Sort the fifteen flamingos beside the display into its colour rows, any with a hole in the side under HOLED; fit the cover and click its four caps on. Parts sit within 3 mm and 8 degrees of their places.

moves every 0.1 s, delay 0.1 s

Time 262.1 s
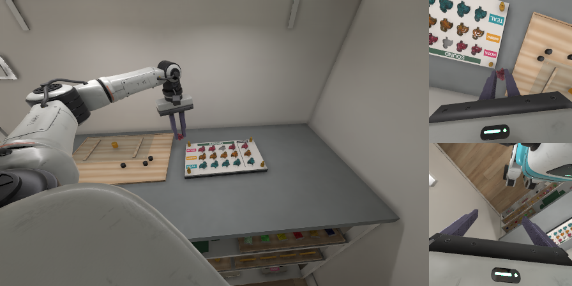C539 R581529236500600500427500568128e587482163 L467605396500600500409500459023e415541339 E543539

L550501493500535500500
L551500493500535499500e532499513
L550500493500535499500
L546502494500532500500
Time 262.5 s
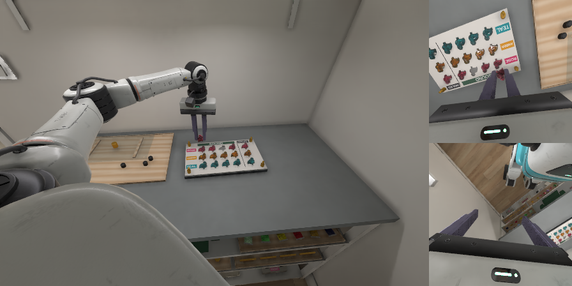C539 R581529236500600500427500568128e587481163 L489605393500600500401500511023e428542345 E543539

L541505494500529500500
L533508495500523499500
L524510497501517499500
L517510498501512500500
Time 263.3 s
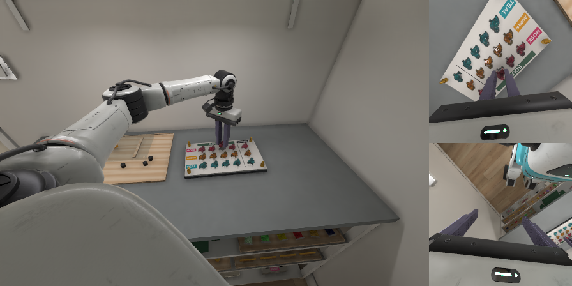C539 R581529236500600500427500568128e587482163 L510611390500600500418500557023e446545349 E543539

hold
hold
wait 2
L501503500
L501506501501499500500
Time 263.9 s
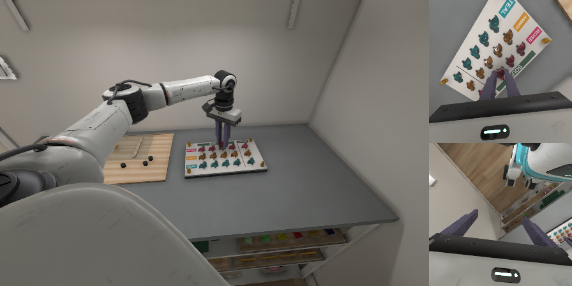C539 R581529236500600500427500568128e587482163 L510612390500600500419500558023e447545349 E543539

L500508501
L500507500
L500506500
L500505500
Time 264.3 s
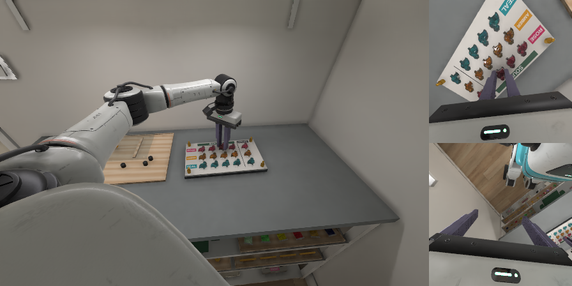C539 R581529236500600500427500568128e587482163 L510615390500600501418500557023e447546349 E543539

L500504500
L500503500
L500502500
hold
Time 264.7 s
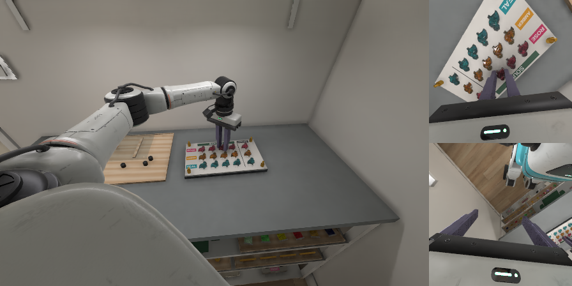C539 R581529236500600500427500568128e587482163 L510616390500600501418500557023e447547349 E543539

hold
L500500500500500500510
L500500500500500500506
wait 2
L500499500
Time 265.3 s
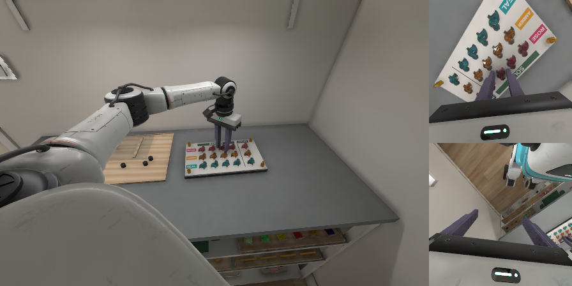C539 R581529236500600500427500568128e587482163 L510616390500600501418500557033e447547349 E543539

L500494500
L499488500
L496482500500497500500
L492479500500493500507
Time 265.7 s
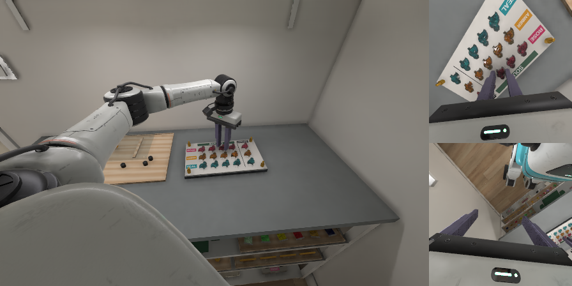C539 R581529236500600500427500568128e587482163 L510614390500600501418500557029e446546349 E543539

L486480500499487500500
L479484501499480500500
L471488502500473500500
L465492501500468501500
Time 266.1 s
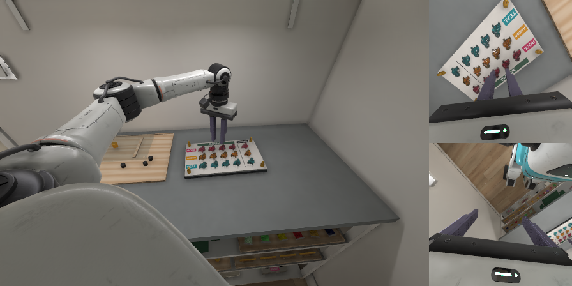C539 R581529236500600500427500568128e587482163 L504606390500600500409500540029e441543348 E543539

L461496501500464500500
L459499501500462500500
L458500501499462500500
L459500501499462500500
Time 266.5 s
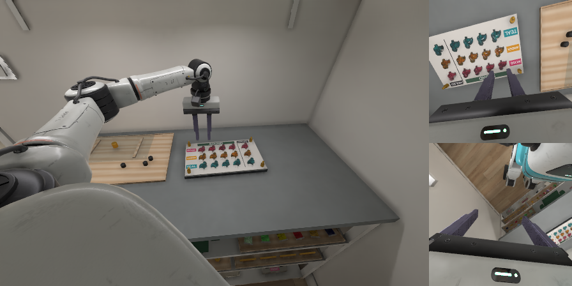C539 R581529236500600500427500568128e587482163 L487603391500600501401500488036e428542345 E543539

L459500502500461500500
L459500502500461500500
L458500501499462500500
L458500501499462501500
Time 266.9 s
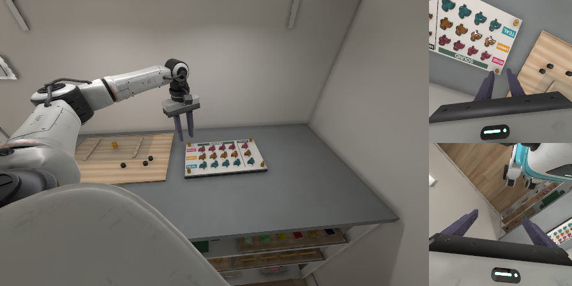C539 R581529236500600500427500568128e587482163 L469603392500600501424501435036e415541339 E543539

L459500502500462501500
L459500502500462500500
L458500501500461500500
L458500501500461500500
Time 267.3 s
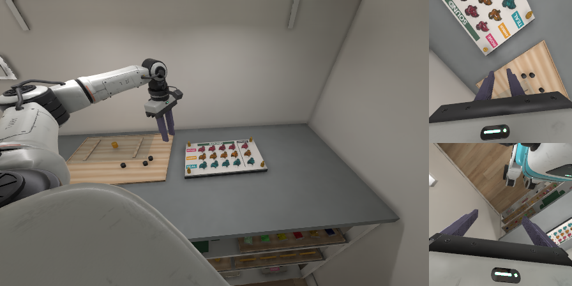C539 R581529236500600500427500568128e587482163 L451603392500600500472500404036e405540333 E543539

L459500501500462501500
L459500502500462501500
L459500502500462500500
L458500501500461500500
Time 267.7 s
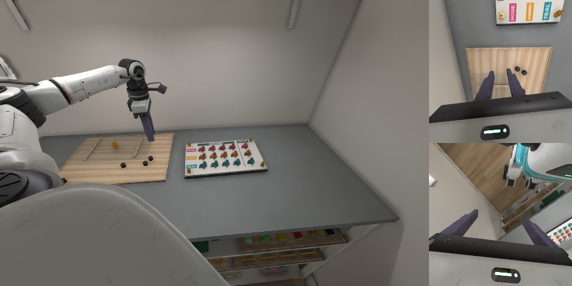C539 R581529236500600500427500568128e587482163 L432603393500600500530500405036e398538326 E543539

L458500501500461500500e489499489
L458500502500462501500e491500490
L459500502500462501500e492501492
L459501501500462501500
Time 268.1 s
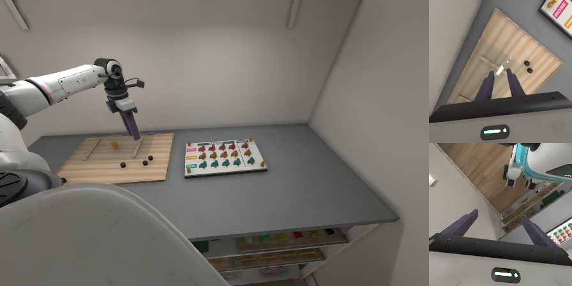C539 R581529236500600500427500568128e587481163 L414603394500600499578499437036e394537322 E543539

L462503501500465500500
L466506501500469500500
L473509501500475501500
L480511501501482501500
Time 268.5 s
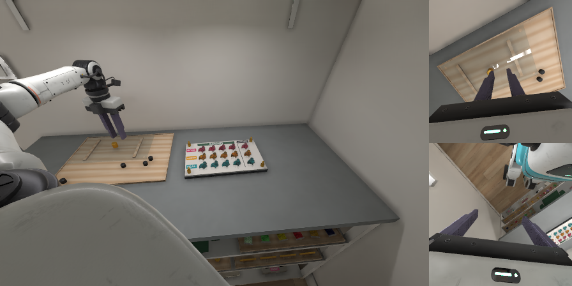C539 R581529236500600500427500568128e587482163 L397605394501600499599499486036e392537320 E543539

L486511501501488501500
L490510500500492501500
L496507501500496500500
L499504501500498500500
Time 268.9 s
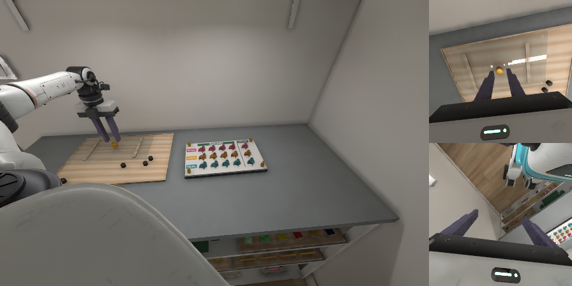C539 R581529236500600500427500568128e587482163 L390609394500600500600500507036e392537319 E543539

hold
L500500500
hold
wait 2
L499503500
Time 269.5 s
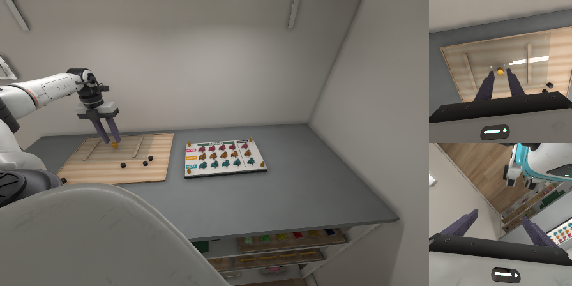C539 R581529236500600500427500568128e587482163 L390610394500600500600500509036e392537320 E543539

L498506499
L499512499
L500517499
L500513500
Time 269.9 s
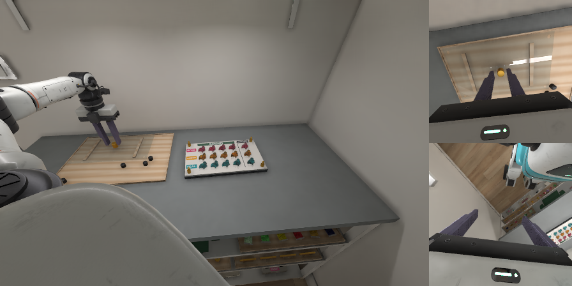C539 R581529236500600500427500568128e587482163 L390614394500600500600500509036e392537320 E543539

L500506500
hold
hold
L500499500501500500464
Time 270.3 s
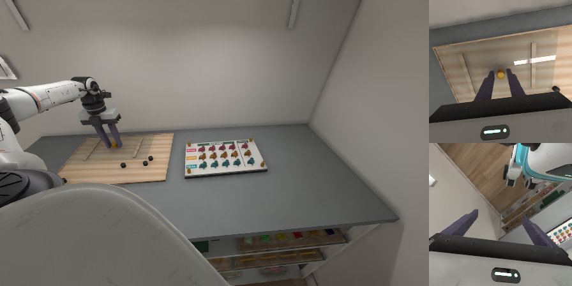C539 R581529236500600500427500568128e587482163 L390617394500600500600500509036e393538320 E543539

hold
L500500501500500500500
hold
hold
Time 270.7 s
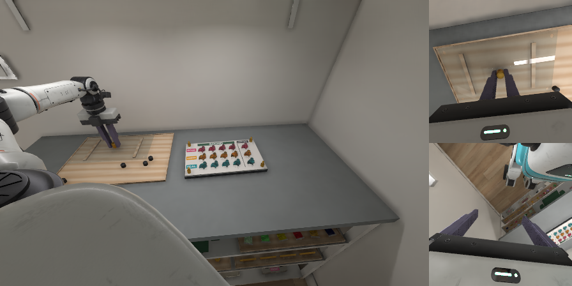C539 R581529236500600500427500568128e587482163 L390617394500600500600500509021e392537320 E543539

hold
L500498500
L500494500
L500487500
L501482499
L505480499
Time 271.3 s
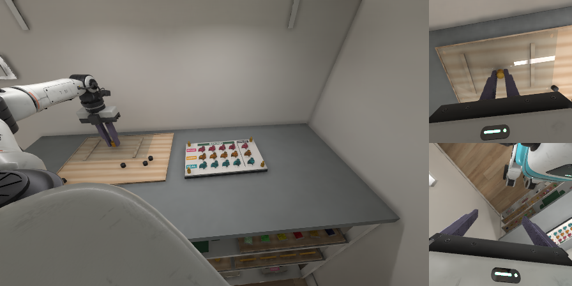C539 R581529236500600500427500568128e587482163 L390614394500600500600500509021e392537319 E543539

L511481499
L521483498
L531486496
L542490494
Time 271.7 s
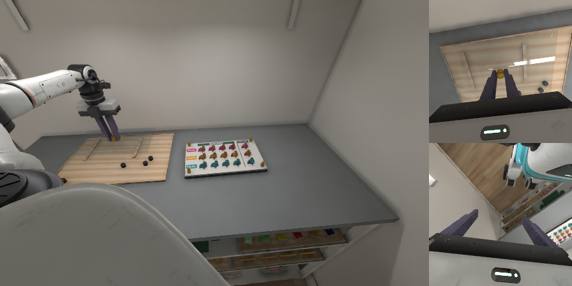C539 R581529236500600500427500568128e587482163 L395606394500600500600500509021e392537318 E543539

L551493493
L557496493
L560498493500499499500
L561500492
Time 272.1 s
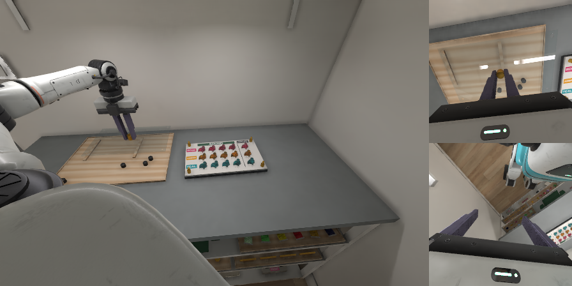C539 R581529236500600500427500568128e587481163 L416603391499600501600500509021e392536319 E543539

L561499492
L560499493
L560499493
L561499492
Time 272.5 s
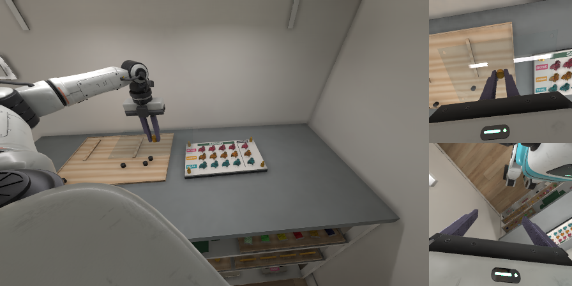C539 R581529236500600500427500568128e587481163 L442603388500600501599500510021e398538326 E543539

Re500500500 L561499492500500500500e529504524
L560499493
L560498493
L560500492
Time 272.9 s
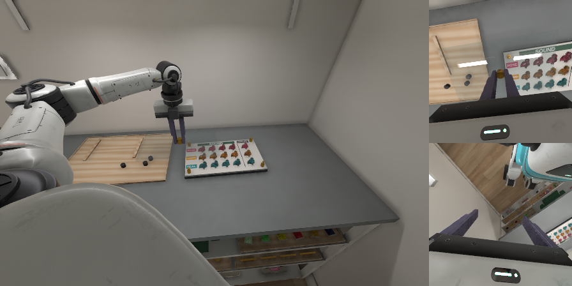C539 R581529236500600500427500568128e587481163 L469603385499600501599501511021e411541337 E543539

L560499493500499499500
L555500494
L549501494
L539503495
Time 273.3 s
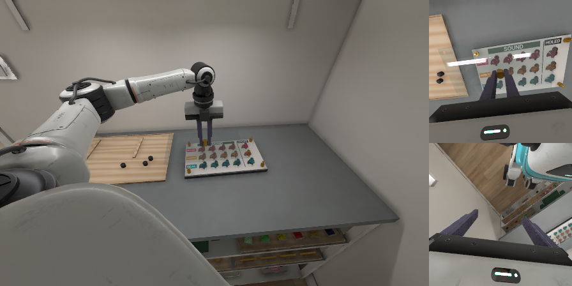C539 R581529236500600500427500568128e587481163 L494604381500600500599500512021e429543345 E543539

L530504496e525500506
L520505497e515499503
L512504499
L506502499
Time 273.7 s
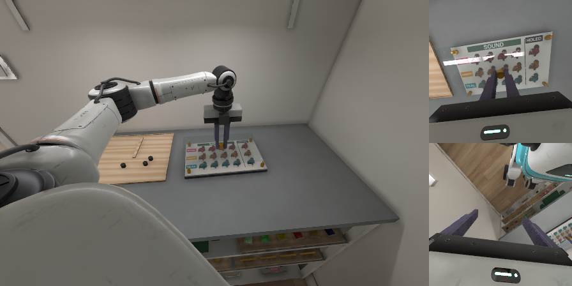C539 R581529236500600500427500568128e587481163 L508606379500600500599500512021e440543348 E543539

L503500499
hold
hold
hold
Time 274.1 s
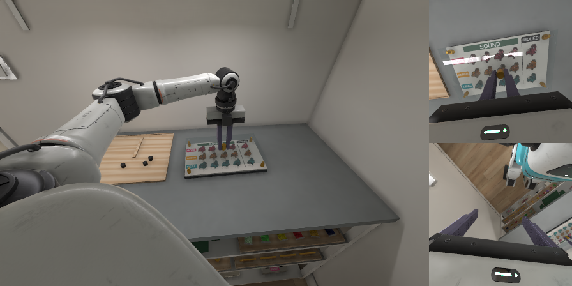C539 R581529236500600500427500568128e587481163 L510607379500600500599500511021e442544348 E543539

L500499500
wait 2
L500501500
L500503500
L499504500
L499504500
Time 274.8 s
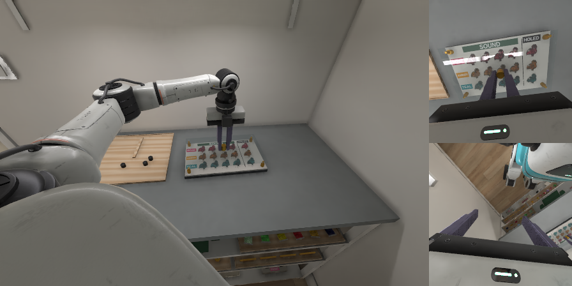C539 R581529236500600500427500568128e587481163 L510608379500600500599500511021e442544348 E543539

L500505500
L500505500
L500505500
L500503500
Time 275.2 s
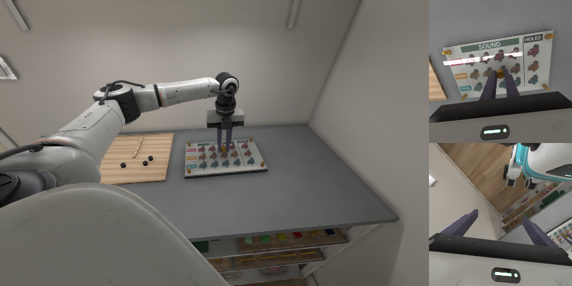C539 R581529236500600500427500568128e587481163 L510610379500600500599500512021e442545348 E543539

L500503499
L500503499
L500501500
hold
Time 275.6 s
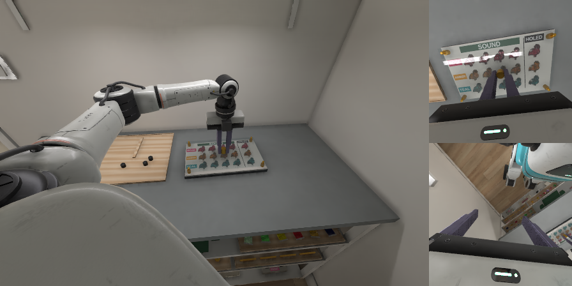C539 R581529236500600500427500568128e587482163 L510612379500600500599500511021e441545348 E543539

hold
L500501500500500501511
hold
hold
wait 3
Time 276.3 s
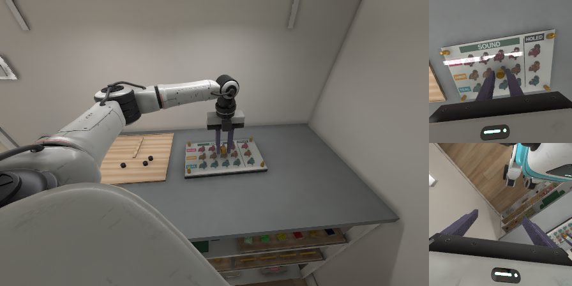C539 R581529236500600500427500568128e587482163 L510612379500600500599500511032e442545348 E543539

L500496500
L500490500
L500486500
L500485500
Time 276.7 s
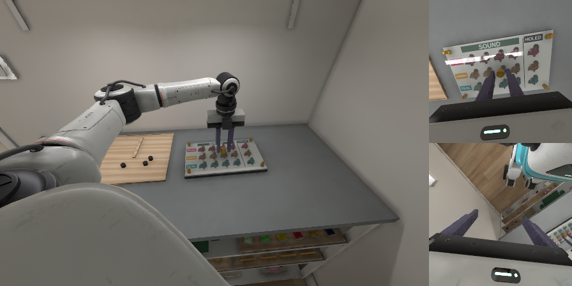C539 R581529236500600500427500568128e587482163 L510609379499600500599501511032e442545348 E543539

L497486500
L492488498
L484490497500500500497
L475492494
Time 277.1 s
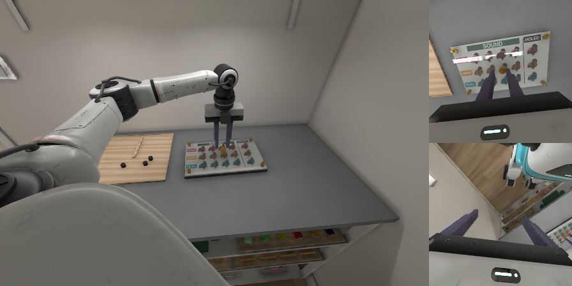C539 R581529236500600500427500568128e587482163 L508604379500600501599500511032e440543348 E543539

L464494492
L453496490
L446497488
L442498487499500500500
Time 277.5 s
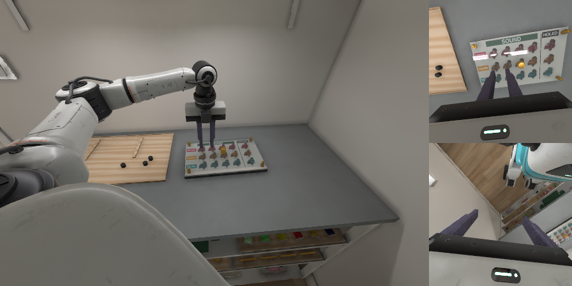C539 R581529236500600500427500568128e587482163 L490601375500600501599500511029e426542344 E543539

L441500487
L440501487
L440500487
L440500487
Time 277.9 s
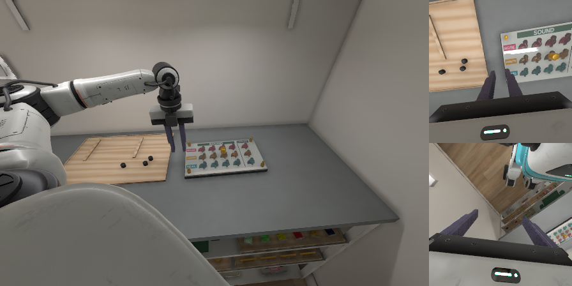C539 R581529236500600500427500568128e587482163 L464601369500600501599500511029e403539331 E543539

L440500487e464494458
L440500487
L440500487
L440500487
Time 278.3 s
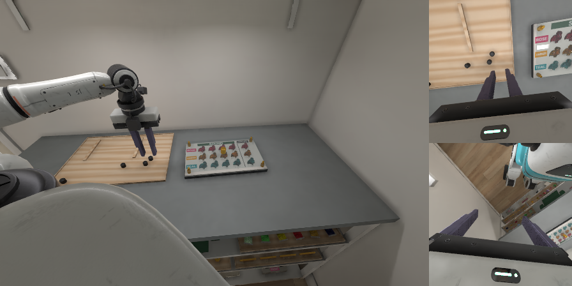C539 R581529236500600500427500568128e587482163 L438601364500600500599500511029e387536312 E543539

L440500487e482496456
L440500487e486499459
L440500487e490499463
L440500488e493498467
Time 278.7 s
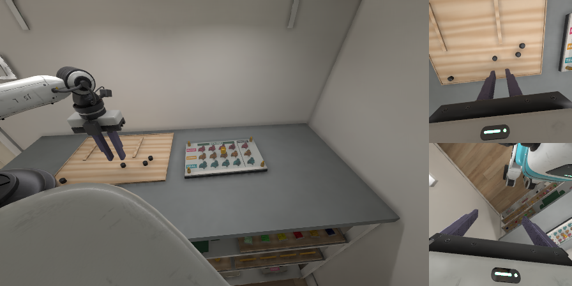C539 R581529236500600500427500568128e587482163 L412601358500600500599500511029e379534292 E543539

L440500487e495500470
L441499487e497499475
L443503488e498500479
L448508489e499502485
